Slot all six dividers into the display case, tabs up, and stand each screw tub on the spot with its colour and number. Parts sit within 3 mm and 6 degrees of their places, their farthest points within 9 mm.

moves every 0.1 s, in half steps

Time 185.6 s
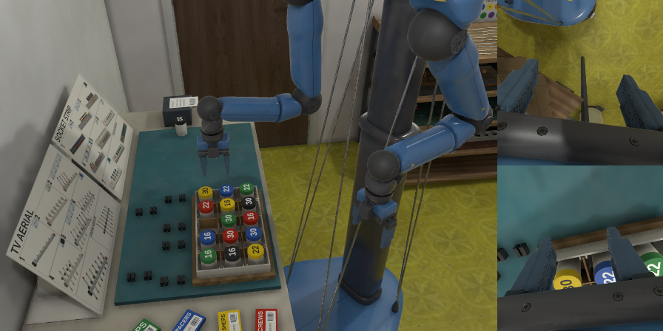C538 R465736545501600499600499500062e539689573 L575733470500600500555500416094e641669513

R449500610502548502500
R447500611502548502500
R447500611502548500500
R447500611504548499500
R447500613504548499500
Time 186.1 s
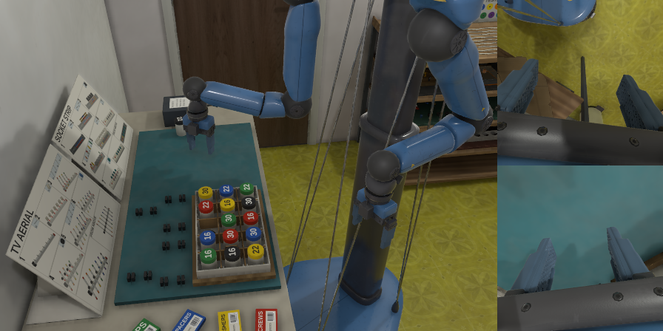C538 R451736576500600499590499455062e531690569 L575733470500600500555500416094e641669513

R447500613502548500500
R447500613502548502500
R447500613502548502500
R449500610502548500500
R447498611502548500500
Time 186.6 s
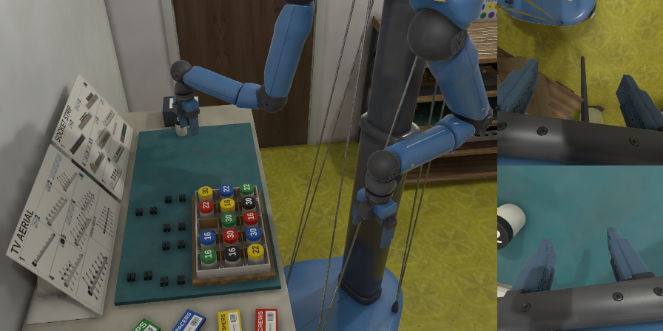C538 R437736606500600499560499420062e512688575 L575733470500600500555500416094e641669513

R448498608502546500500
R454498597502542500500
R461498581502534502500
R474498552502522502500
R487498525500512500500
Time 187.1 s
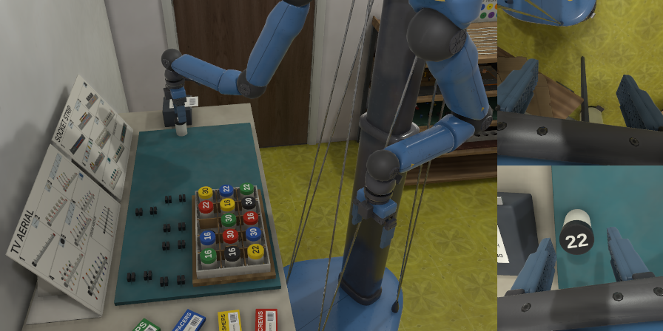C538 R427736627500600499532499405062e497681587 L575733470500600500555500416094e641669513

R496498509
hold
hold
hold
R498508498
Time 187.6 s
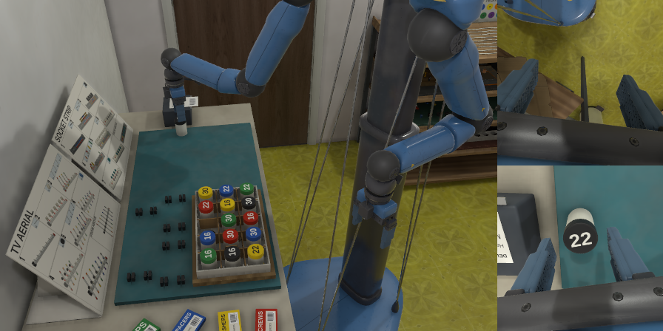C538 R427736628500600499531499405062e496681588 L575733470500600500555500416094e641669513

R498518498
R498526498
R500530500
R500524500
R500514500502500502470
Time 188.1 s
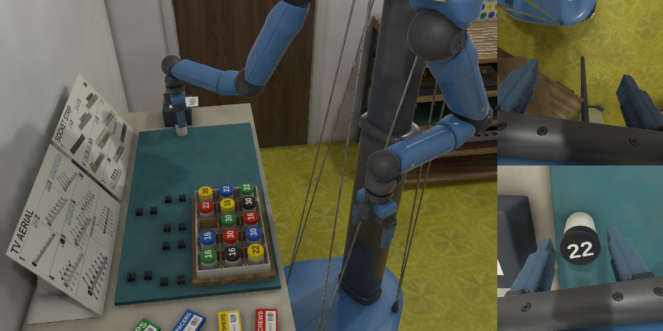C538 R426743628500600500531500405062e496681588 L575733470500600500555500416094e641669513

R500508500
R502504500500500500500
R500502500
R500500500
hold
hold
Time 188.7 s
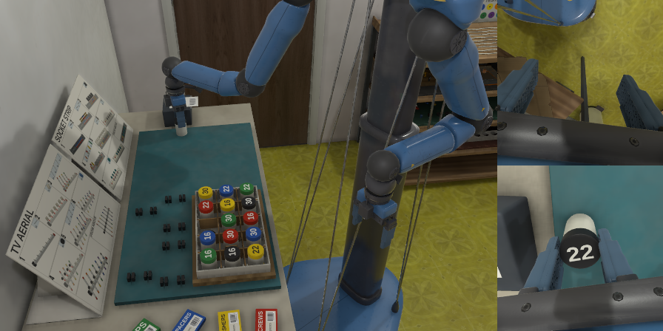C538 R426744628500600500531500405043e496681588 L575733470500600500555500416094e641669513

hold
hold
R500490500
R500476500500498500500
R500448500500492500500
R500424500500482500500
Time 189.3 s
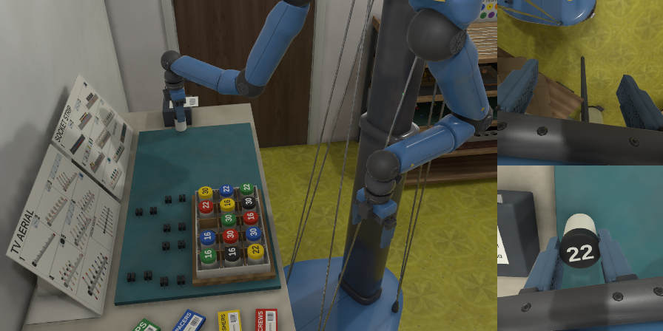C538 R426736628500600500536500407043e496681588 L575733470500600500555500416094e641669513

R502418498500466500500
R504428489500452500500
R508456468500444500500
R515484442500440498500
R521496412500438498500
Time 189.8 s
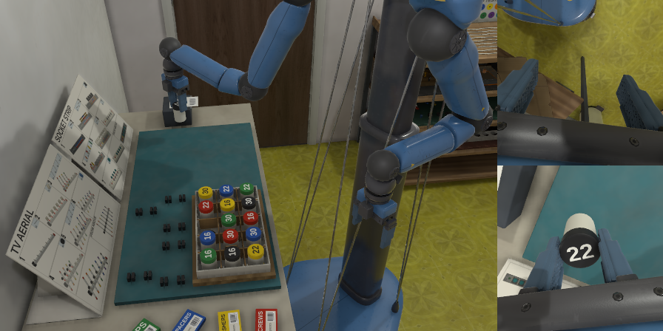C538 R429723618500600500576500435043e498682585 L575733470500600500555500416094e641669513

R527498392500438500500
R532500383500438500500
R531500381498438500500
R531500381498438500500
R532500383500438498500
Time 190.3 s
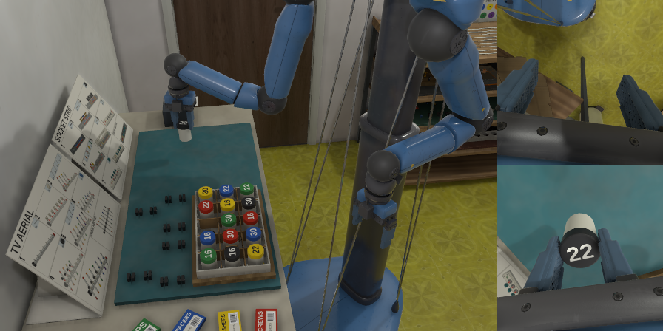C538 R438723586500600501600500491043e512688573 L575733470500600500555500416094e641669513

R530500384500438498500
R527500382498438500500
R529500382498438500500
R531500381498438498500
R531500381498438498500
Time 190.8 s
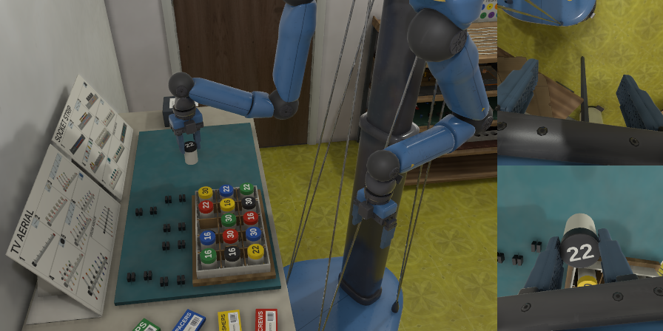C538 R446723553500600501587500549043e521689567 L575733470500600500555500416094e641669513

R531500381498438500500
R529500380498438500500
R529500380500438498500
R529500380500438498500
R529500380498438500500
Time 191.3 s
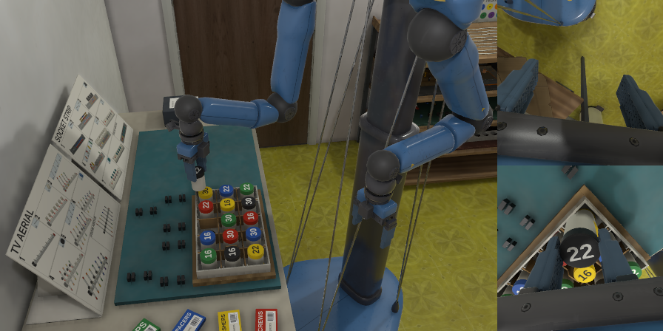C538 R455723520500600501543499590043e519689562 L575733470500600500555500416094e641669513

R529500380498438500500
R527498382498440498500
R524498395498446498500
R519502414498456500500
R513514444498472500500
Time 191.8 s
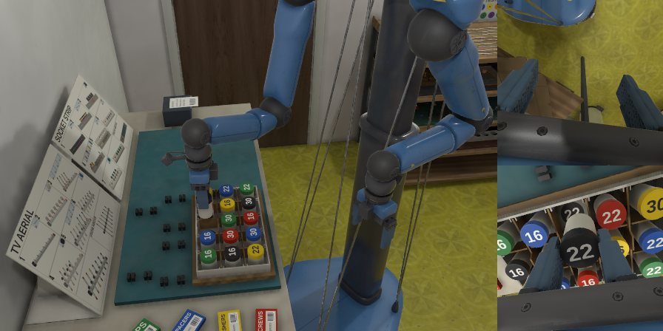C538 R462724493500600501494499600043e514686551 L575733470500600500555500416094e641669513

R507526472498488500500
R500526490498496500500
R500520498
hold
R500502500
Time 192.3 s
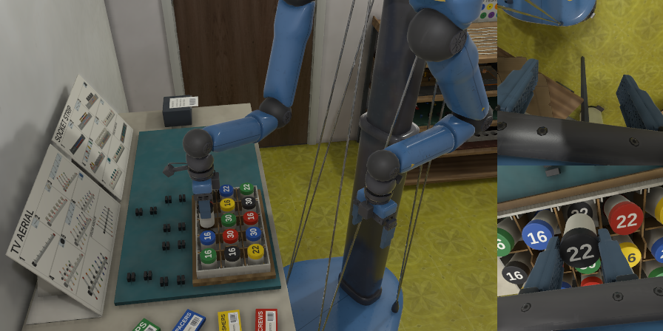C538 R463729491500600500491500600043e514686550 L575733470500600500555500416094e641669513

hold
hold
R500512500502506500500
R500528500502510500500
R500544500500506500500
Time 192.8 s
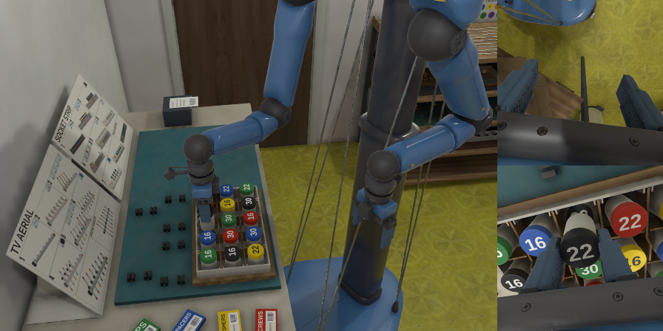C538 R463732490500600501495499600043e514686550 L575733470500600500555500416094e641669513

R500554500
R500546500
R500532502500500500510
R500516502500500500508
R500506500
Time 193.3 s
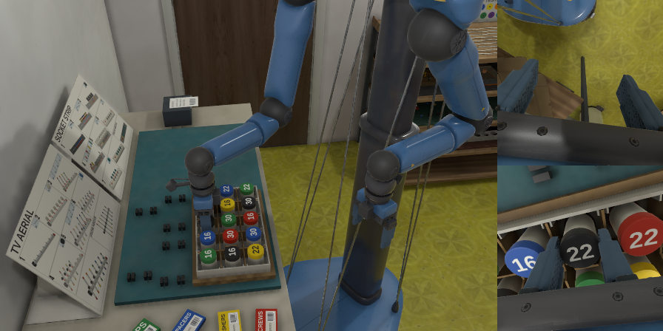C538 R462743490500600500495500600043e514686551 L575733470500600500555500416094e641669513

hold
hold
hold
hold
hold
hold
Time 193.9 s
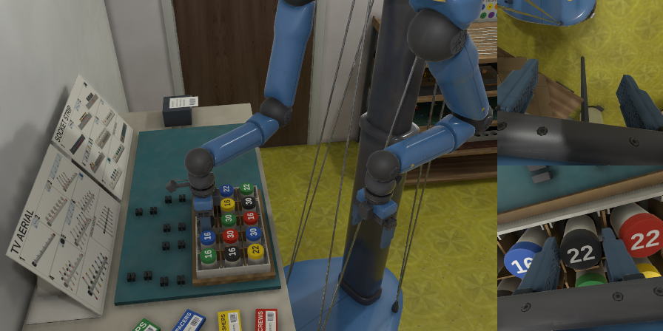C538 R462743490500600500495500600051e514686551 L575733470500600500555500416094e641669513

hold
R500492500
R500480500
R502454502500502500500
R505428505500504500540
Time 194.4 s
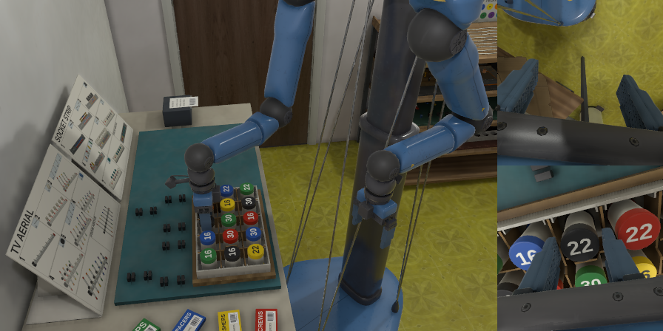C538 R463738491500600500496500600051e514686551 L575733470500600500555500416094e641669513

R520418518500510500540
R540422535500520500540
R562446553498530500535
R577472568495538503500
R586490574496542503500
